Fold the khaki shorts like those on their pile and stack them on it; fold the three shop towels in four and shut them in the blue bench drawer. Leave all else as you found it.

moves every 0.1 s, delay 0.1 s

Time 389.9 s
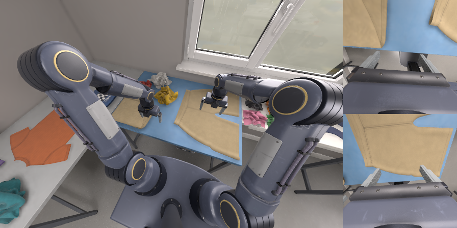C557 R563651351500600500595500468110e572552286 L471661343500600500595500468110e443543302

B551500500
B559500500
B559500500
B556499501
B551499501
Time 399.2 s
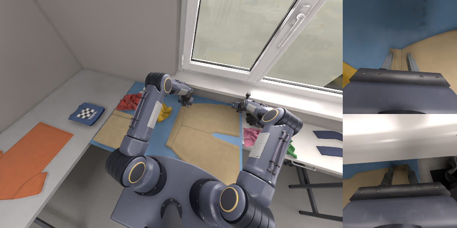C557 R636697392518582555595500468038e605601301 L530698396506598520595500469038e488588340

hold
R499502499500500500494 L500501499500500500494
hold
hold
hold
R499502499499500500494 L499501499500500499493
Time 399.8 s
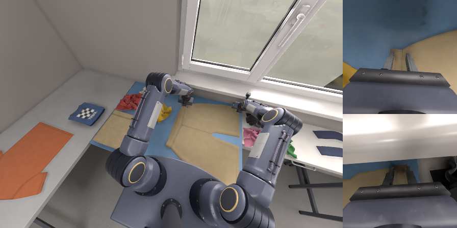C557 R636697392518582555595500469032e605601301 L531698396506598520595501469032e489588340

hold
hold
R499502499500500501500
R499502499500500501493 L499501498500500500494
hold
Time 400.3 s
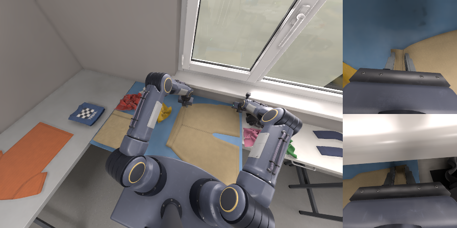C557 R636697392518582554595500469020e605601301 L530698396507598520595500469020e488588340

hold
hold
R499502498500500500494 L500501499499500500494
hold
hold
hold
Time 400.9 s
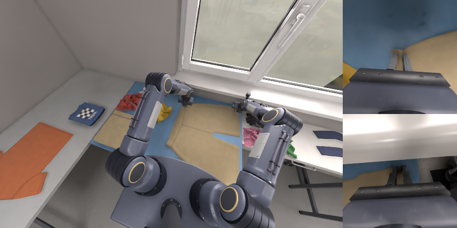C557 R636697392518582555595500469015e605601301 L531698396507598520595500469015e488588340

R499502499499500500492 L499501499500500500493
R499502499499500500492 L499501499500500500493
R500502499500500500495
R500501499500500500495
R500501498500500500495
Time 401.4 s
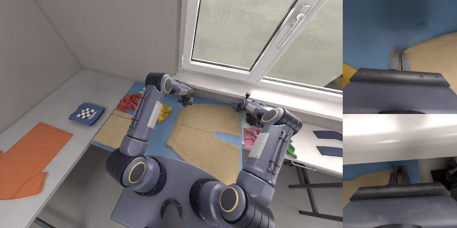C557 R636697392518582555595500469010e605601301 L531698396507598520595500469007e488588340

hold
hold
R501502499
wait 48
R499496495 L498496497
R498491492 L497491496
R498486491 L497488496500500500495
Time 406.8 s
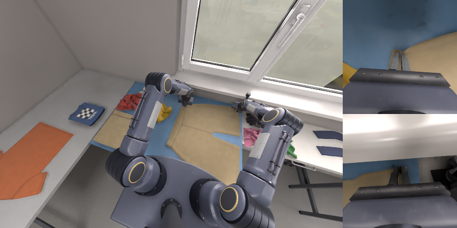C557 R635696391518582554595500469009e605598300 L530697395507598519595500469006e487586339

R497485491 L498487496
R497486491 L498487496
R497487491 L498486496
R497486491 L498487496
R498486492 L498488497
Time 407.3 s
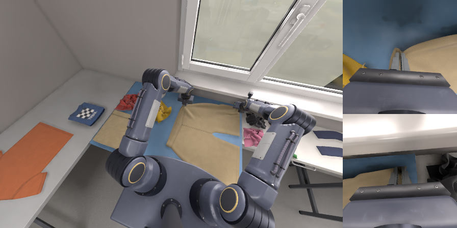C557 R634690387518582555595500469009e605591297 L530691394507598519595499469003e486581338

R498491495 L498492497
hold
hold
hold
hold
hold
